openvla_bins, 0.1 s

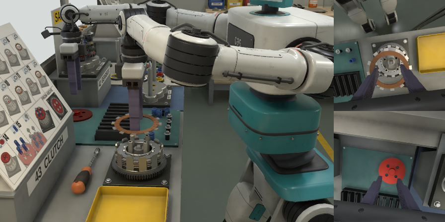R -320 -79 1388, 1 94 34, 5 -34 94, 44. L -79 26 1031, 0 91 40, -4 40 -91, 65. Base. Camera 549, 0 -93 -37

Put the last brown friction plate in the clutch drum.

128 135 132 128 128 128 87 128 136 130 127 127 128 135 128 128 128
